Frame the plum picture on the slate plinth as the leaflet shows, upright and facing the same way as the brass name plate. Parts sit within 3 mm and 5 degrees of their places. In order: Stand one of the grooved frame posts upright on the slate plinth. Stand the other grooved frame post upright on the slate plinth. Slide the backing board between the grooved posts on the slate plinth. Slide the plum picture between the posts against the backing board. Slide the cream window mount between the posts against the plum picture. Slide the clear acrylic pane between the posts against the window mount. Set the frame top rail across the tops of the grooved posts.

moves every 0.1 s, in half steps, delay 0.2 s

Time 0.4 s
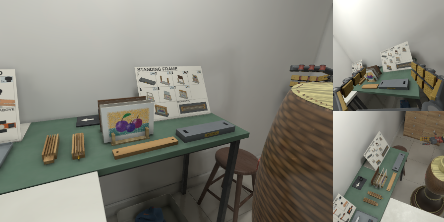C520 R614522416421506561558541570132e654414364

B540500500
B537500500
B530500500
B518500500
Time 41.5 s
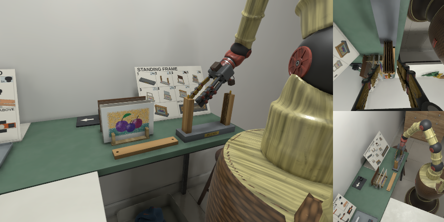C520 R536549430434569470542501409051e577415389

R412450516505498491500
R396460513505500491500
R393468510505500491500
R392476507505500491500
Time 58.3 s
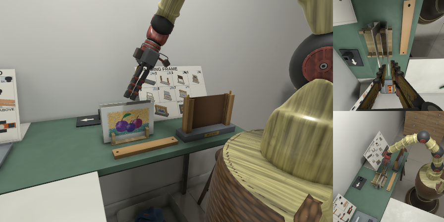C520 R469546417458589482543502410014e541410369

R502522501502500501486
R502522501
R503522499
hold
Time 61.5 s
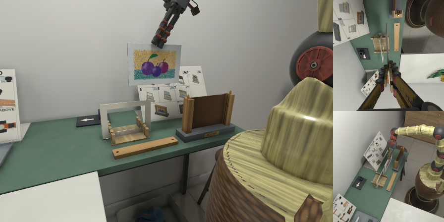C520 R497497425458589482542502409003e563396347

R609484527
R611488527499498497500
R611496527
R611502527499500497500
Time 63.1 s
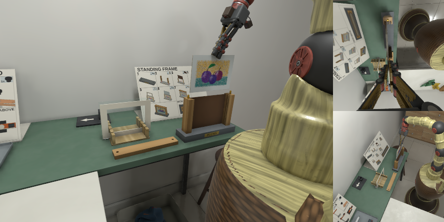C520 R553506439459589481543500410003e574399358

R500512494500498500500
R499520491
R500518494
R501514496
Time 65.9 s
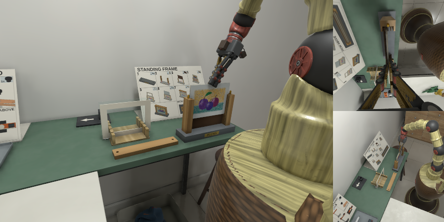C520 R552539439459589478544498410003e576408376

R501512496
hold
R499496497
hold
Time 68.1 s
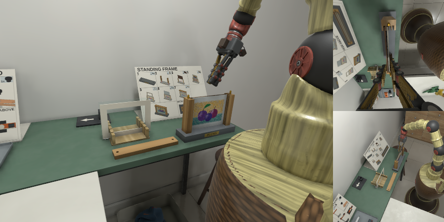C520 R551531439460589479543499410014e575406372

R388468481
R384480480e463492492
R384488480e465494498
R384496480
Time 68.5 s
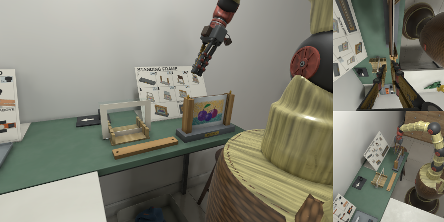C520 R528522436461590479543498410014e567402364

R383502479
R383508479
R383512479
R385518478501502503500
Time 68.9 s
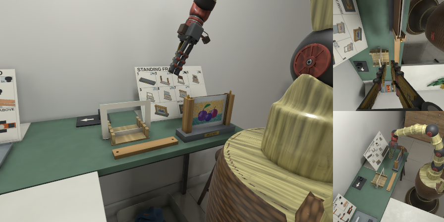C520 R504523432461590479544498410014e559402364

R386522480
R389532479
R395542481501500504500
R408556484
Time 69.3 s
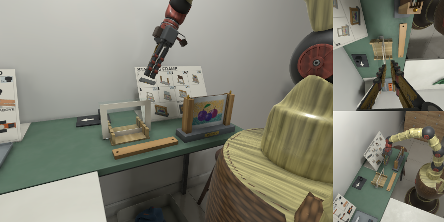C520 R484527429461590480543498410014e552404366

R426564487
R455560491
R480548495
R498524499
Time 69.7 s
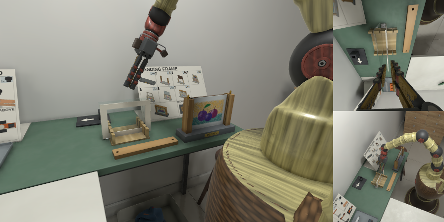C520 R465540426460589479544499410014e539411373

hold
R504498499
hold
hold
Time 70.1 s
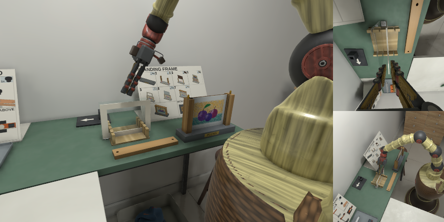C520 R465543426459589480543499410014e538412374

hold
hold
R504496501
hold
hold
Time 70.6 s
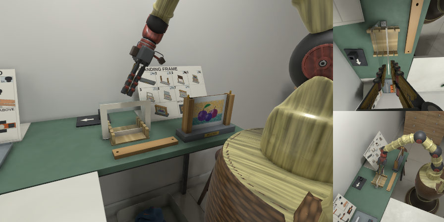C520 R465544426459589480543500410014e538413374

R502498501
hold
hold
R503508499
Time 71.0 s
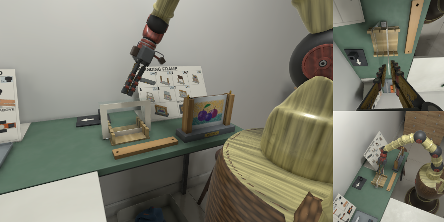C520 R465544426459589480543500410014e538413374

R503518499
R501524498
R500522500
R503524499
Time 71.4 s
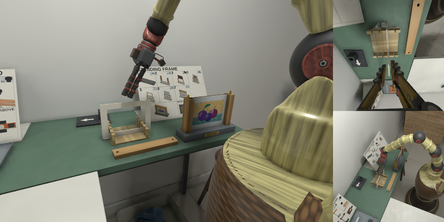C520 R465547426459589480543500410014e537414376

R503526497501500498486
R503524499
R503520499
R503512499
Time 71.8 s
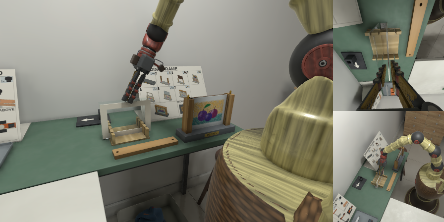C520 R465552426460590480543499410014e536417378

hold
hold
hold
hold
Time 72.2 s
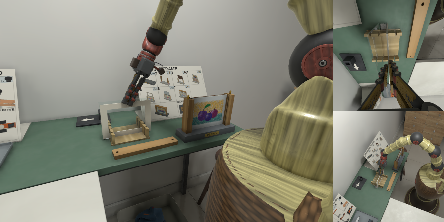C520 R465554426460590480543499410002e535418379

hold
hold
R503480499
R503460499
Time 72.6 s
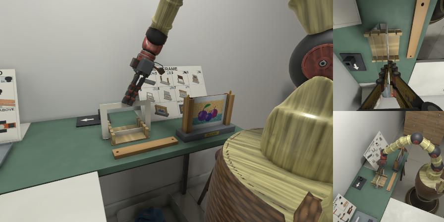C520 R465554426460590480543499410001e535418379

R503432499
R503414497
R501400498
R501394498
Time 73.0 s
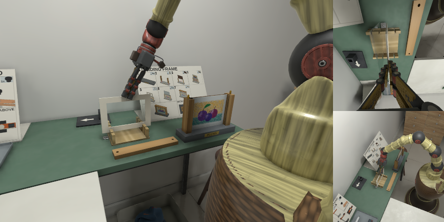C520 R465543426460590480543500410001e539412374

R506390500
R518388502
R537392504499500502500
R555400506
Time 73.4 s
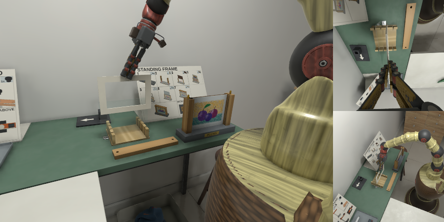C520 R466522426460590481543500410001e545405365

R573410508
R587422511
R597436512
R602448511
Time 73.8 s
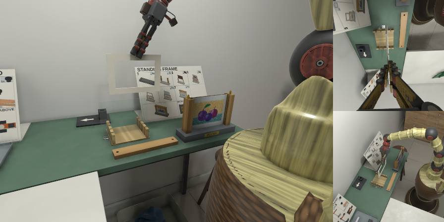C520 R477506428459589481543500410001e552401359

R606458513
R610464512
R612472513
R614476513
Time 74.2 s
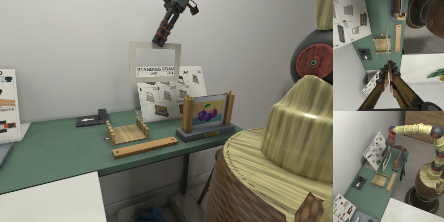C520 R500495430459589480543500410001e563397351

R614484513
R614488513
R614496513
R614504513
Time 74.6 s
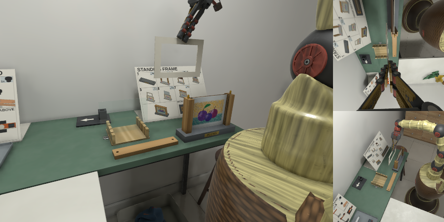C520 R520492433458589480543500410001e567396349

R614516513
R608528512
R586546508
R558558505
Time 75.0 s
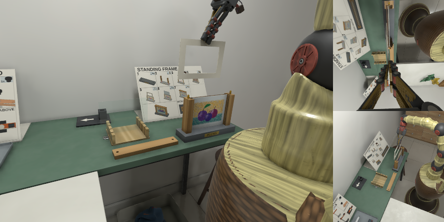C520 R543493436458589480543500410001e571396350

R529558501
R511544499
R501524496501500498500
hold
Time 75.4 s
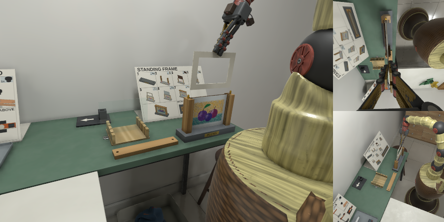C520 R553504437459589480543499410001e575398356

hold
hold
hold
hold
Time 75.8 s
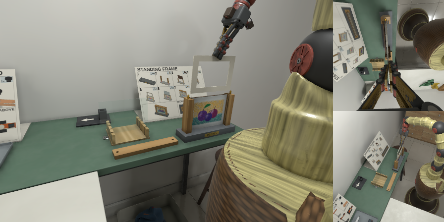C520 R553506437459589480543499410001e575399357

hold
R498496495
hold
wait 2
R503506497
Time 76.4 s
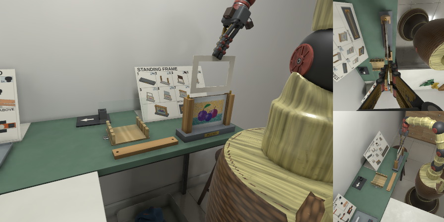C520 R553506437459589480543499410001e574399357

R505516498500498500500
R505520498
R503516497
R501512496
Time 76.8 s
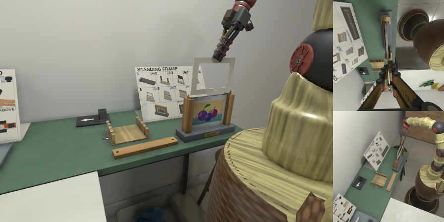C520 R553509437459589479544499410001e575399358

R499510496
R499510497
R499512497
hold
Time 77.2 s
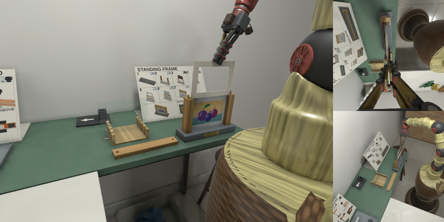C520 R554512437459589479544499410001e575400359

R501500496
R501496496
hold
hold
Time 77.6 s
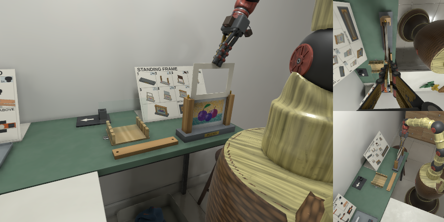C520 R554514437459589479544499410001e575400360

R499512497
R497528497
R497554497501502498500
R499570497501502498500
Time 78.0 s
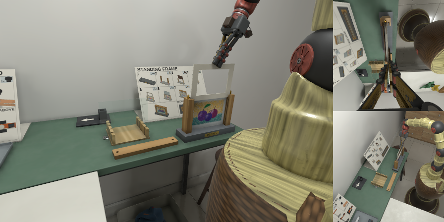C520 R553517437459589479544499410001e575401362

R499584496
R501584498
R501578498
R501566496
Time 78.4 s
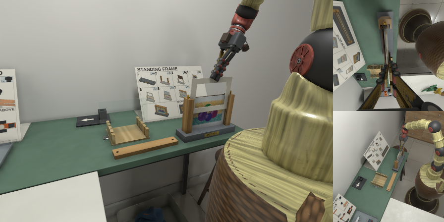C520 R553531437460589479543498410001e575404367

R499546496
R499528496
R499510497
R501502496
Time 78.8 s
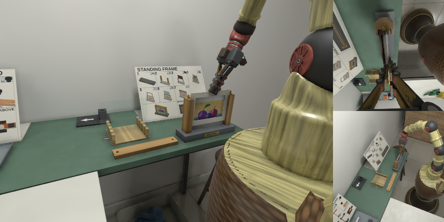C520 R553544437460589479543499410001e576409376

hold
hold
hold
R499496497500500500510
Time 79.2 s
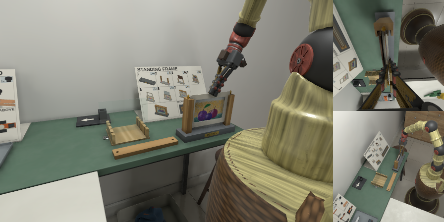C520 R553545437460589480543499410001e576409376

R499496497500500500508
hold
hold
hold
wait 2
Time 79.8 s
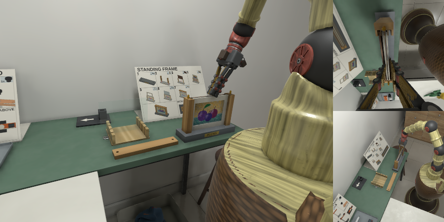C520 R553545437460589480543499410016e576409376

hold
hold
hold
R503480499
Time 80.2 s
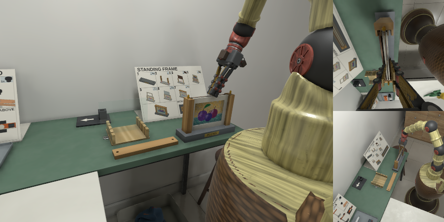C520 R553545437460589480543499410014e576409376

R503462499
R502438501
R492424499
R466420501
R435428499
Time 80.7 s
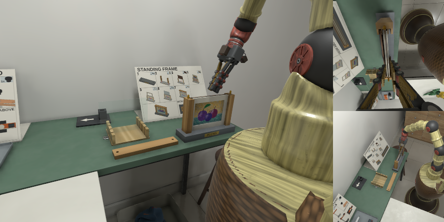C520 R553536437460589480543499410014e575406370

R410446499497500501500
R398462497497500501500
R392478495
R388484493
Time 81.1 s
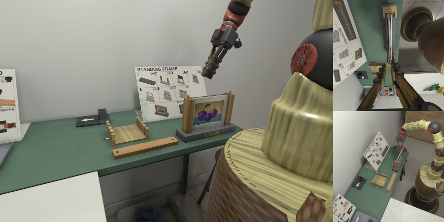C520 R540524438460589479543498410014e570403365

R388492493
R388496494499500504500
R388502494
R388506494
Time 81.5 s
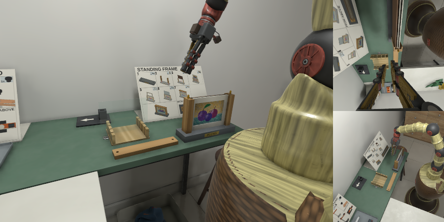C520 R520521437461590479543498410014e564403365

R388512494499502502500
R389514492
R390520494499500502500
R392526495499500504500
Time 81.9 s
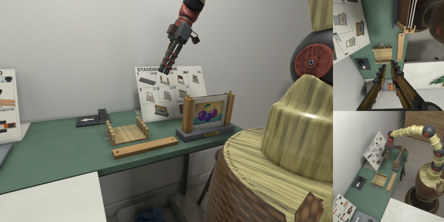C520 R497523437460589478543497410014e556405368

R396536494
R401544494
R415554494499502502500
R434562496
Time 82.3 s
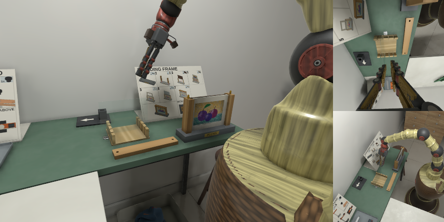C520 R473530436460589477543496410014e543412375

R463558498
R485544499
R500522500
hold
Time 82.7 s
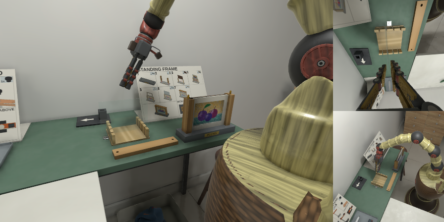C520 R460541435460589476543495410014e535418380

hold
hold
hold
hold
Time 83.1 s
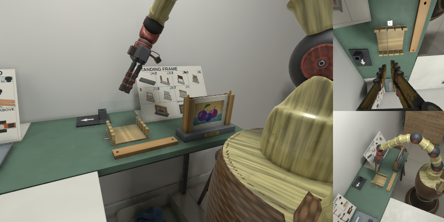C520 R460543435459588477543496410014e535418381

hold
R504498499
hold
hold
hold
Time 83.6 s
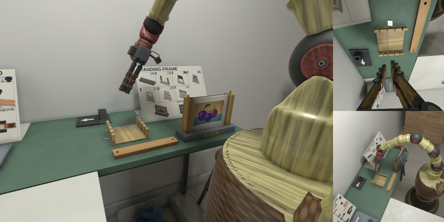C520 R461544435459588477543496410014e535419381

R500508500500498500500
R500518500
R501524498
R501522498
R503522499
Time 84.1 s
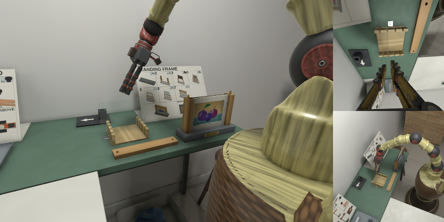C520 R461546435460588476543496410014e535420382

R503522499500500500486
R503522499
R501520498
R501512498
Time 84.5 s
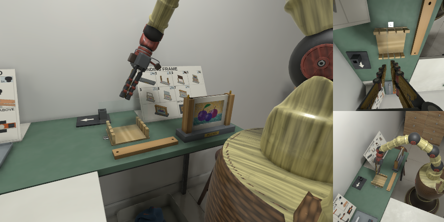C520 R461551435460588476543496410014e533422384

hold
hold
R503496497
hold
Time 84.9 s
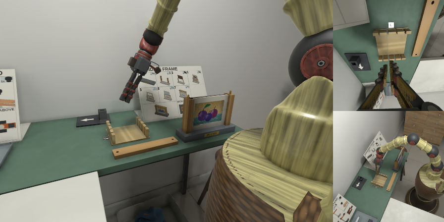C520 R460554435460588476543496410002e533424385

hold
hold
R503480499
R503460499
